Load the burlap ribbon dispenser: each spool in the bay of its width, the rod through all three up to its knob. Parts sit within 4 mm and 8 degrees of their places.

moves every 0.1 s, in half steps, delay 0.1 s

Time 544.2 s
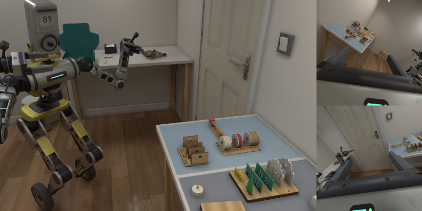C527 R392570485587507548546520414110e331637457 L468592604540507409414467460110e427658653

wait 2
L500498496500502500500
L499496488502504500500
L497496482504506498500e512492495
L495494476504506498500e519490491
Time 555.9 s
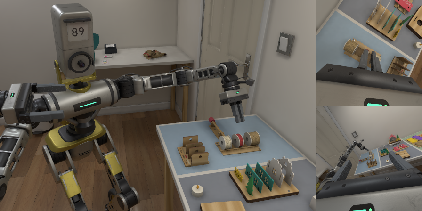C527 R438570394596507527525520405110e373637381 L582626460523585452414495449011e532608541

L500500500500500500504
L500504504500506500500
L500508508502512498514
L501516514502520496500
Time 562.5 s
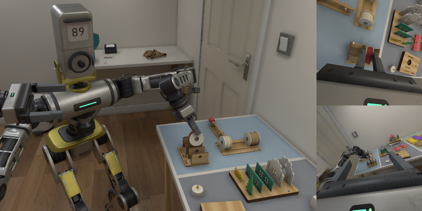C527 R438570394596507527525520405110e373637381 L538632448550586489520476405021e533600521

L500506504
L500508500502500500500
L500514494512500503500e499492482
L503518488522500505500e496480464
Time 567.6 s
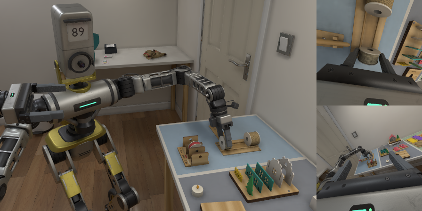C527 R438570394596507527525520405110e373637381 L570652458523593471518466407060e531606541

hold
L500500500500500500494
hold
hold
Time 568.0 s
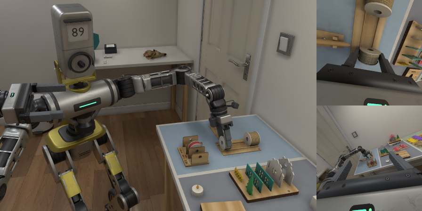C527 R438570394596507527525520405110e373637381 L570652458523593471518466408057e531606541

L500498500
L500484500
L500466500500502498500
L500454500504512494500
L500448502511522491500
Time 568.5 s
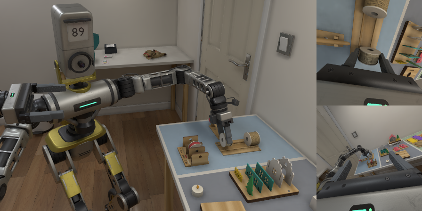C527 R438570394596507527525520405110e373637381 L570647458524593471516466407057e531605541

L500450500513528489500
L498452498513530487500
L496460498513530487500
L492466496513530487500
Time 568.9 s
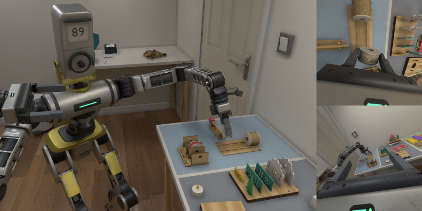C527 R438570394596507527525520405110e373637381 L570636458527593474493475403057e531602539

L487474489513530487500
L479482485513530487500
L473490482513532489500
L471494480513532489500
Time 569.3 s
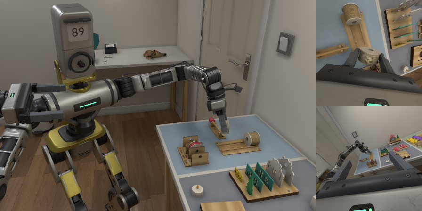C527 R438570394596507527525520405110e373637381 L565631455530592477466488407057e532599535

L469498478513530487500
L467500478513530487500
L465500478513532487500
L467500478513532487500
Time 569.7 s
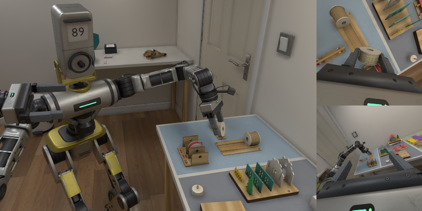C527 R438570394596507527525520405110e373637381 L559631451534592478447499415057e532598533

L467500478513530487500e499484482
L467500478513530489500
L465498476513530489500
L467500476513530487500
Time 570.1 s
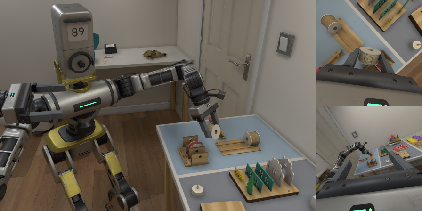C527 R438570394596507527525520405110e373637381 L552631446538590478429513430057e532595529

L467500476513532487500
L467500478513532489500
L467502478513530489500
L469506478513530487500
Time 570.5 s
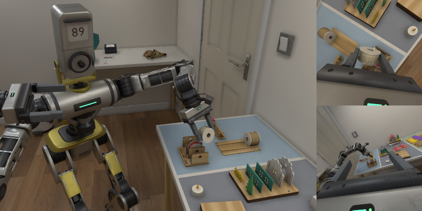C527 R438570394596507527525520405110e373637381 L544631441542588478416528453057e532593523

L471512480513530487500
L477516483511526489500
L487518489508520492500
L494518496506512496500
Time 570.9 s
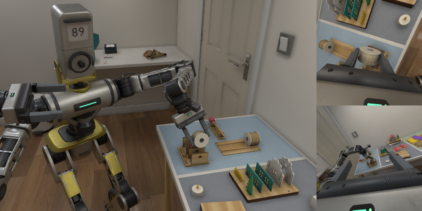C527 R438570394596507527525520405110e373637381 L539633437545586477412538471057e532593520

L496512498502506498500
L498506498
L500502500
L500500502500500500500
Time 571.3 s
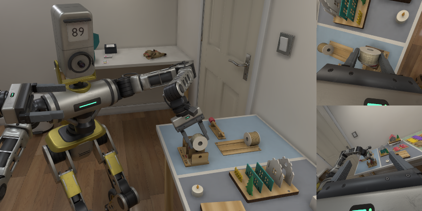C527 R438570394596507527525520405110e373637381 L539636437545586476411540476057e532594519

hold
hold
hold
L502510502
L504518504502500500500
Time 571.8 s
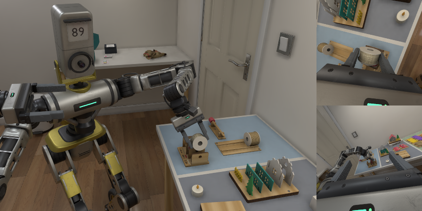C527 R438570394596507527525520405110e373637381 L539636437545586476411540476057e532594520

L502516508
L497508510
L498506506
L500510500502500500500
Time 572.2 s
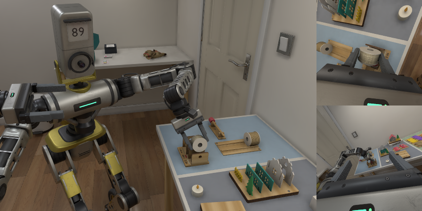C527 R438570394596507527525520405110e373637381 L539638438545586476412540476057e532595521

L500516498508500502500
L500520496516500503500
L500522496522500503500
L500524496522500505500
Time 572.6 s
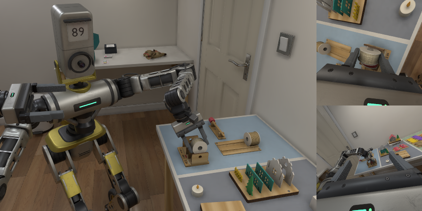C527 R438570394596507527525520405110e373637381 L539642437544588483411540479057e532595518

L500526498514502503500e497496478
L500526500
L500520500500500500500
L500518500
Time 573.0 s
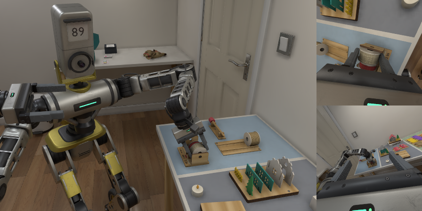C527 R438570394596507527525520405110e373637381 L539648437542590491410540483057e532595512

L500510500
L500504500
hold
hold
L500500500500500500516
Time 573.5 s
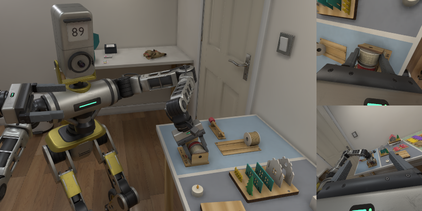C527 R438570394596507527525520405110e373637381 L539649437542590491410540483057e532596512

hold
hold
hold
L500496500
L494482502
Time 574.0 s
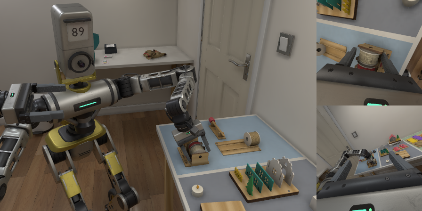C527 R438570394596507527525520405110e373637381 L539649437542590491410540483073e532596512

L486464503
L482438505500498500500
L485422509498494500500
L505436514490484501500
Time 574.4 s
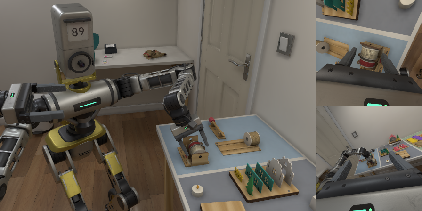C527 R438570394596507527525520405110e373637381 L536639438542590491410540482073e531591513

L529462522484472505500
L543484525482468507500
L543494523482468505500
L543500523482468505500
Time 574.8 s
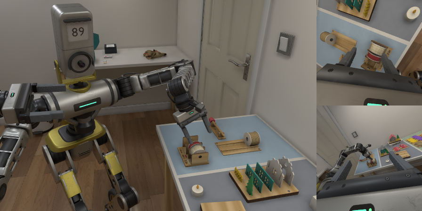C527 R438570394596507527525520405110e373637381 L541632442541590489414535463073e531591519

L545502523482468505500
L547502523482468505500
L545500523482468503500
L543500523482468503500e498504528
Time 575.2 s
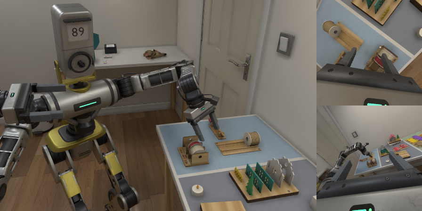C527 R438570394596507527525520405110e373637381 L551632447540590486425524439073e532594525

L545500523482468505500
L545500525482468505500
L545500525482468505500
L545500523482468505500
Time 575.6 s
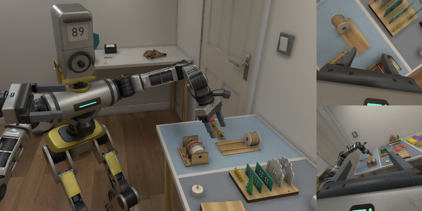C527 R438570394596507527525520405110e373637381 L560632452541590484441512420073e532596531

L545500523482468505500
L545500523482468505500
L545500523482468503500
L545500523482468503500
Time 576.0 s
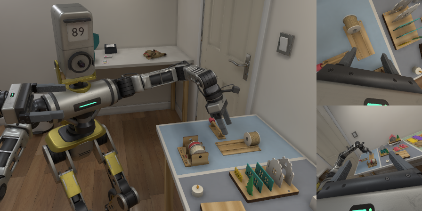C527 R438570394596507527525520405110e373637381 L570632457541589481462498407073e532599536

L545500523482470505500
L545500525482470505500
L545500525482468505500
L545502523482468505500
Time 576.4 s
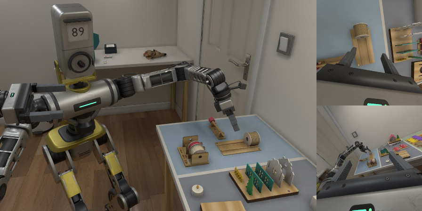C527 R438570394596507527525520405110e373637381 L580632462543588479485484402073e531601539

L547506523482468505500
L547518521484470503500
L545532517486472503500
L531538510490482503500
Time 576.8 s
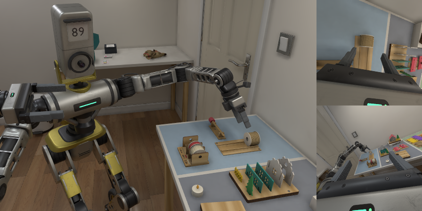C527 R438570394596507527525520405110e373637381 L592635467545586478512469406073e531603540

L518534503494492502500
L508520500
hold
L500500500
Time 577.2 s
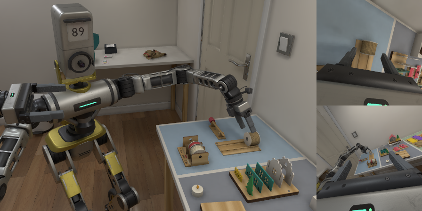C527 R438570394596507527525520405110e373637381 L595641468545586477518466408073e531605540

hold
hold
L506514496e500494496
L514528493500500498500
L519536491
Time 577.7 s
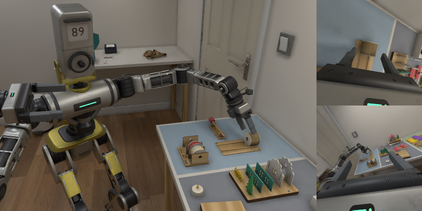C527 R438570394596507527525520405110e373637381 L596643467546586477518466408073e531604540

L519540491
L519534491
L515528491
hold
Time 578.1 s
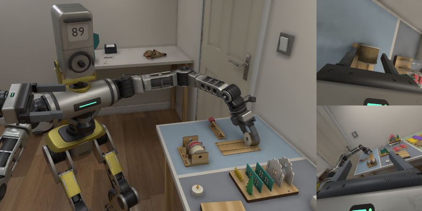C527 R438570394596507527525520405110e373637381 L600650465546586477518466408073e532606537

L502504500500498500500
hold
L500500500500500500494
hold
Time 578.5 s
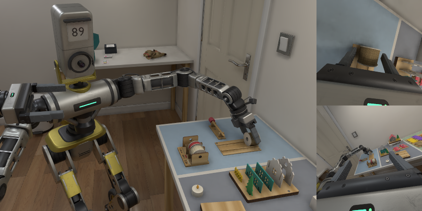C527 R438570394596507527525520405110e373637381 L601651465546586478519466408069e533606535

L500500500500500500494
hold
L500500500500500500494
hold
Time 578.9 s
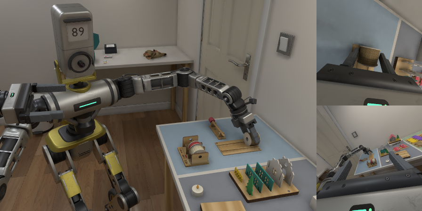C527 R438570394596507527525520405110e373637381 L601651465546586477518466408057e533606535

L500500500500500500494
hold
L500490500
L500474500
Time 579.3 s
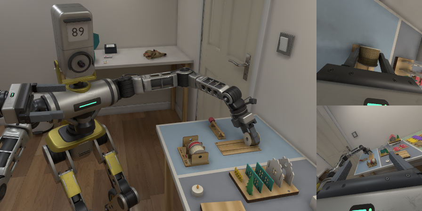C527 R438570394596507527525520405110e373637381 L601651465546586478518466408057e533606535

L500458498502506498500
L500450498506518494500
L500450498511526491500
L500450500511530489500
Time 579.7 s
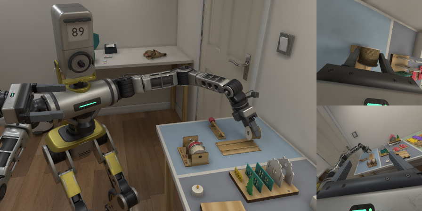C527 R438570394596507527525520405110e373637381 L601642465547585476509468406057e532604535

L496454498511532489500
L488458497511532491500
L476468495513532491500
L464478492513532489500
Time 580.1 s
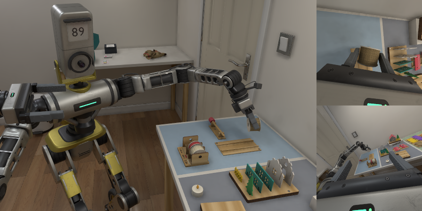C527 R438570394596507527525520405110e373637381 L598632464547583472481478404057e532602537

L452486491511532489500
L441492489511532491500
L433498488511532491500
L431502488511532491500
